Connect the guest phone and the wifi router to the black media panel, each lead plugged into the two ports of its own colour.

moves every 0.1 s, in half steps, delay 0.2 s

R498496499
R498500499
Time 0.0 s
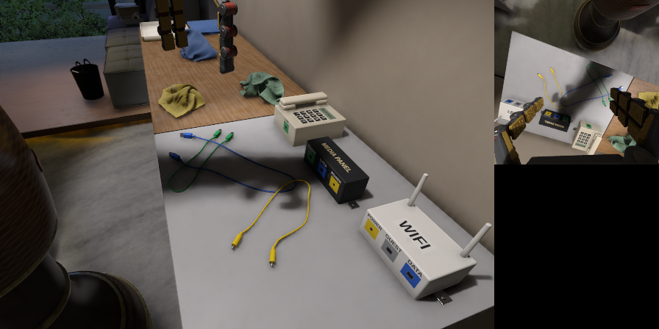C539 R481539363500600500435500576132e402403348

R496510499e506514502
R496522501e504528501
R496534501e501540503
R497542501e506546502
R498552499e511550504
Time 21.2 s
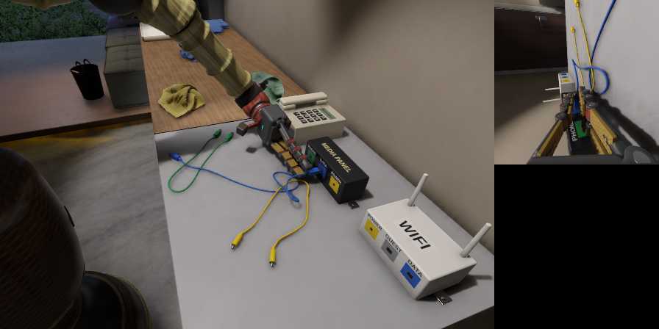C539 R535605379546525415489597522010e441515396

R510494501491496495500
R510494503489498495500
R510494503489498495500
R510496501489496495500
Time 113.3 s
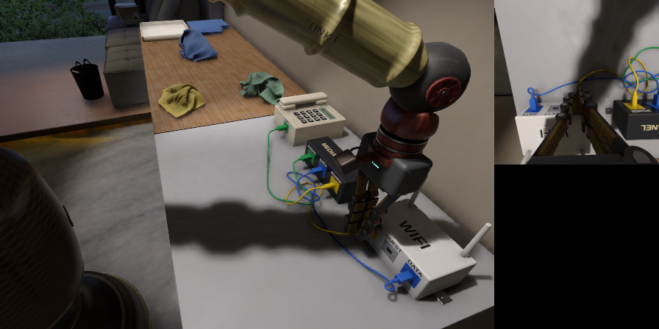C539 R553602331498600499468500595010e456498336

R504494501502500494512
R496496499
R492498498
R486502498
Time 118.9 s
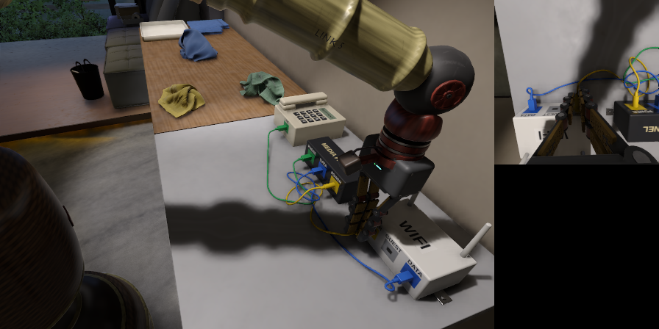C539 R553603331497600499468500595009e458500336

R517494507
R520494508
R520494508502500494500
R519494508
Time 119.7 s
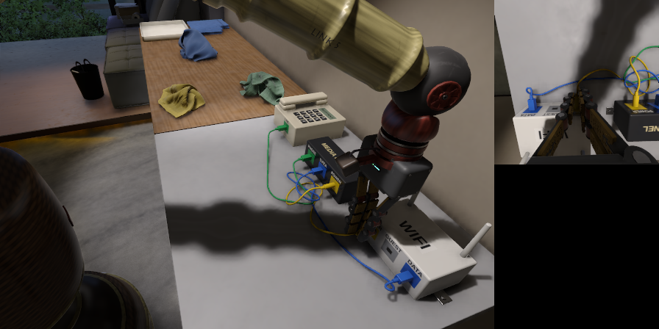C539 R553603331498600499468500595009e457499336

hold
R501492503
R507492504501500498521
R503492503
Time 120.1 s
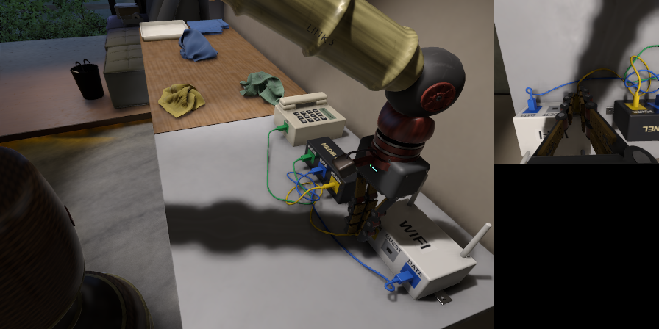C539 R553604331500600500468500595009e455496336

R499492502
hold
hold
R496496499
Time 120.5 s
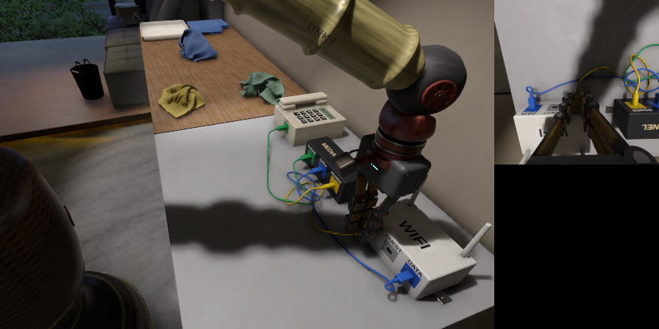C539 R554603332500600500468500595018e455496336

hold
hold
hold
R498480499
R496460499
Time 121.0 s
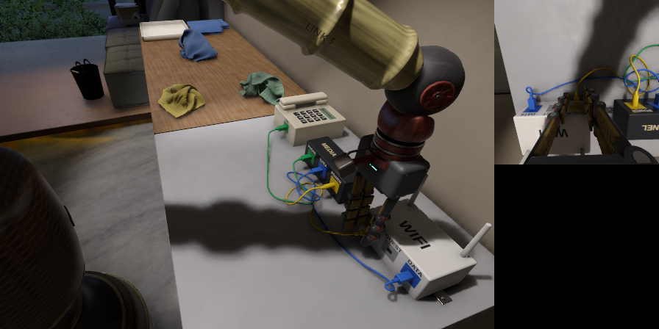C539 R553603331501600500468500595030e455496336

R487438496
R475428492
R464420489
R454420486
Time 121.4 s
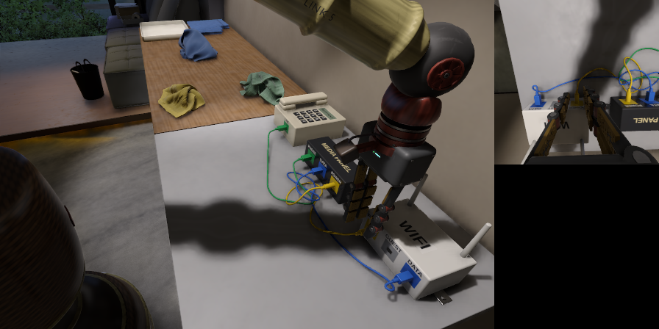C539 R552595331501600500468501595030e453492336

R448426484
R448430484
R456440486
R466452489
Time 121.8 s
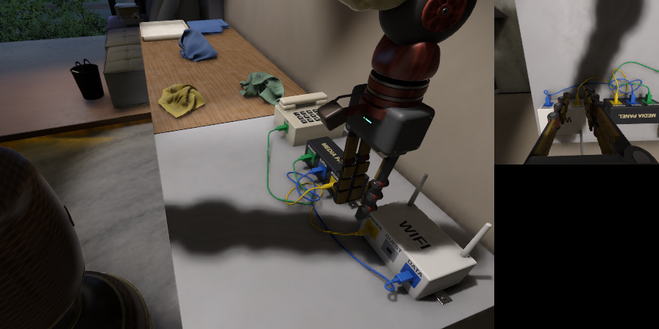C539 R543580328501600500468501595030e444478335

R479470493
R489482496
R492490498
hold
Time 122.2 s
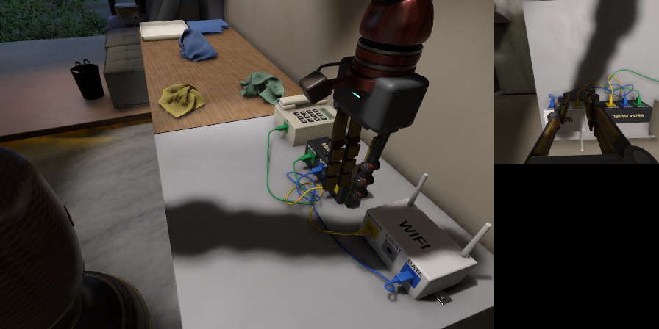C539 R537572326501600500468500595030e437471334

hold
hold
hold
hold
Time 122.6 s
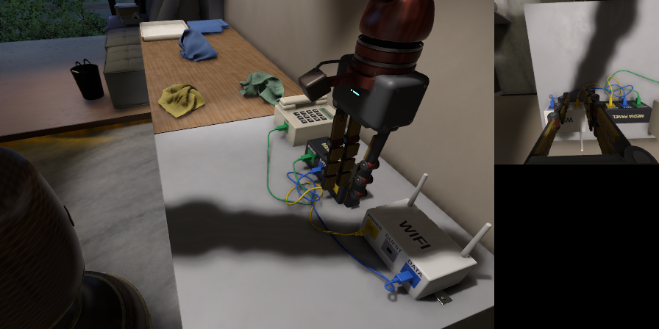C539 R537571326501600500468500595030e437470334

hold
hold
hold
hold
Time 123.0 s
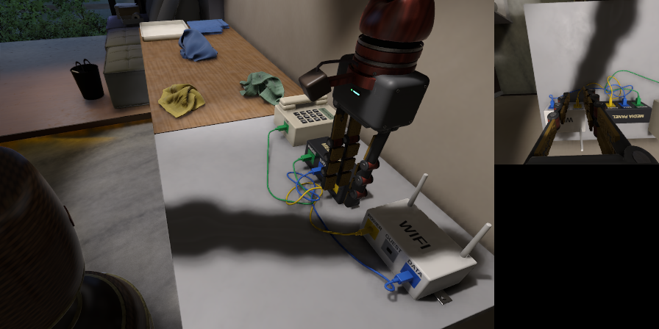C539 R537571326501600500468500595030e437470334

hold
hold
hold
hold
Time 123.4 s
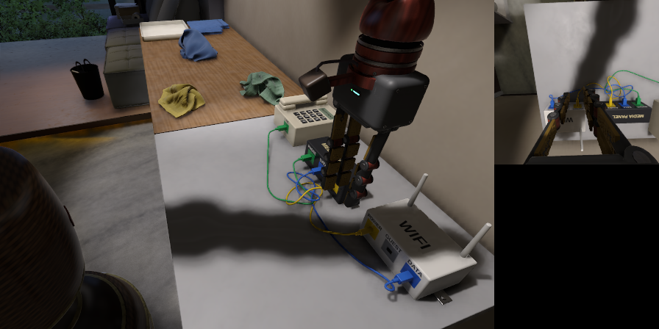C539 R537571326501600500468500595030e437470334

done
